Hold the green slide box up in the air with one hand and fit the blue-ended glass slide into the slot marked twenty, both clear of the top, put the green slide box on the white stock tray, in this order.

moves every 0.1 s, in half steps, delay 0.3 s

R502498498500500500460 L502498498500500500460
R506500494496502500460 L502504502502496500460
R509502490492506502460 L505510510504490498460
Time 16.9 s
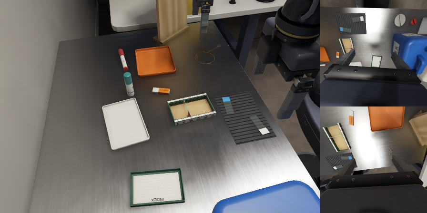C549 R529606431500600500489500599110e607539429 L552586331500600500511500401110e621532294

R515506483486512503500 L505520520506484496500
R521510475478516505460 L505528528510476493460
R524512469474520505460 L506536534512472491460
R528512467470522506460 L506538538513468489460
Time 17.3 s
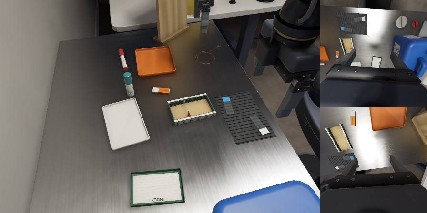C549 R530607429499600496492504600089e608538429 L552588332501600502516502401096e621533294

R526510467468522506460 L506538538515466489473
R526510467470522506460 L504536536516466491500
R526510467470522506463 L504536534514466491500
R526510467468522506500 L504536536513466489500
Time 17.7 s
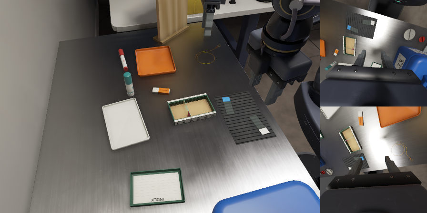C549 R535610423493597477507524597060e615536431 L553596340507599511537508408038e618533296

R524510469468522506500 L504536536515466489500
R524508469470524506500 L504534536516466491500
R524508469470524506500 L504534534514464491500
R525508471470522506500 L504532534514466491500
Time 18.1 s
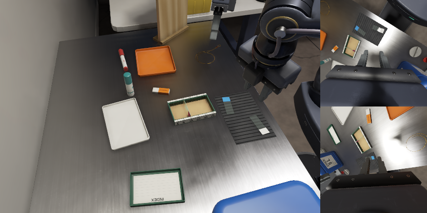C549 R540612416484589457520545587016e622535432 L553604348510597523560513421033e616534297

R525510471468522506500 L504534536515466489500
R525508471468522506500 L504534534515466489500
R523508471470522508500 L502534534514466491500
R525508471470522508500 L502534536514466491500
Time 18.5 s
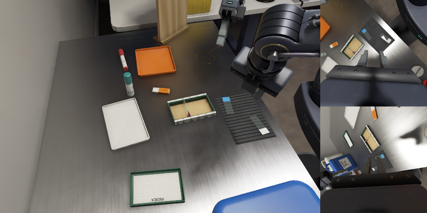C549 R545614409472577443532564570016e629533432 L554611356510593536579515441033e614535298

R525508471470522506500 L502534536515466489500
R523506473472520503500 L502534534515466489500
R519506477478516503500 L502536534514466491500
R515504483484512505500 L502536536514466491500
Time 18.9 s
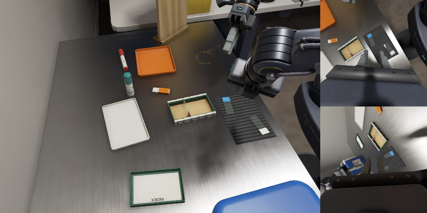C549 R549617403458561433538579548016e634532431 L554619364506588547592513464033e613536299

R509502490490508503500 L500538536514466491500
L500546536514466491500
L502556536514468491500
L500568532514470491500
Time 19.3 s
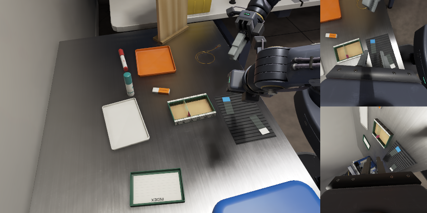C549 R552618399449550430540586532016e636532430 L554626370500583556599508487033e610537301

R504498498 L501570522510480493500
L502564508
L502544500
L502524498
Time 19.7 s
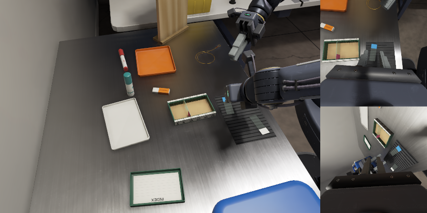C549 R553618399448549430541586530016e636532430 L553638378492578562599501511033e603541303

L502508498
hold
hold
hold
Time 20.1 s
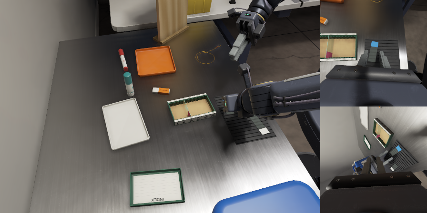C549 R553618399448549430541586530016e636532430 L553649380491577563599500515033e596547303

L502498500500498500500
hold
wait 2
L502498498
hold
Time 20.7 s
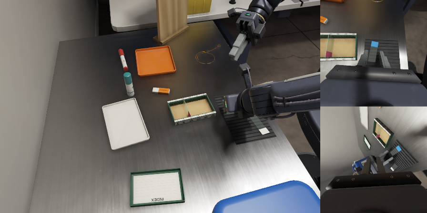C549 R553618399448549430541586530016e636532430 L553649380490577563599500515033e596547303

R504498498 L504496496
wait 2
R502498498
hold
L502500498
L500508496
L498514496500502502500
L498518496
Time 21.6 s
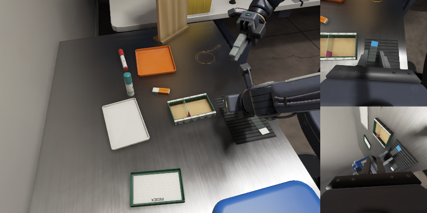C549 R553618399448549430541586530016e636532430 L554649379490577563599500515033e597547303

L500520496
L502518496
L502514498
hold
